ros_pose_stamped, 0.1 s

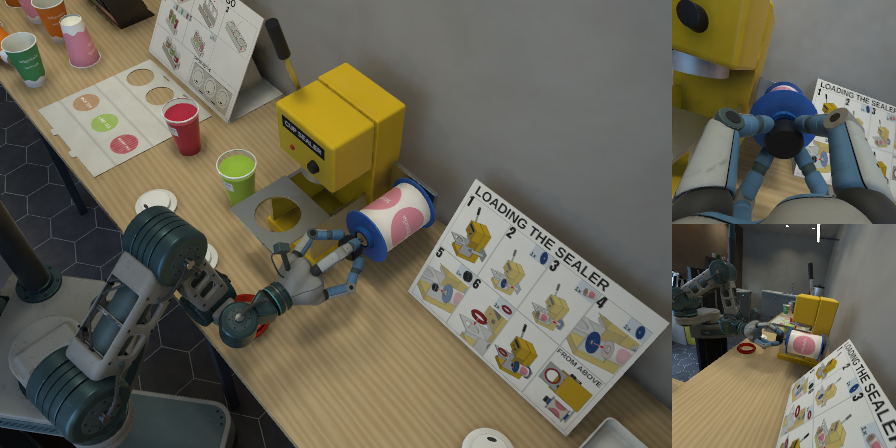R 558 281 171, 66 75 -1, 67 -60 -44, 43, tips 0 -31 156, 31 0 156, 0 31 157, -31 0 157. Base. Camera 624 -417 1150, -8 61 -79, 99 14 1
pose: {position: {x: 0.5583, y: 0.2811, z: 0.1706}, orientation: {x: -0.696, y: -0.139, z: -0.559, w: 0.428}}
gripper: {position: 0.0433}
thumb: {thumb_x: 0.0000, thumb_y: -0.0308, thumb_z: 0.1561}
index: {index_x: 0.0313, index_y: 0.0000, index_z: 0.1564}
middle: {middle_x: 0.0000, middle_y: 0.0315, middle_z: 0.1566}
ring: {ring_x: -0.0311, ring_y: 0.0000, ring_z: 0.1566}
base: {forward: 0.0000, left: 0.0000, turn_left: 0.000}

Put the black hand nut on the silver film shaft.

pose: {position: {x: 0.5646, y: 0.2882, z: 0.1702}, orientation: {x: -0.696, y: -0.139, z: -0.560, w: 0.427}}
gripper: {position: 0.0286}
thumb: {thumb_x: 0.0000, thumb_y: -0.0183, thumb_z: 0.1511}
index: {index_x: 0.0106, index_y: 0.0000, index_z: 0.1471}
middle: {middle_x: 0.0000, middle_y: 0.0107, middle_z: 0.1472}
ring: {ring_x: -0.0103, ring_y: 0.0000, ring_z: 0.1473}
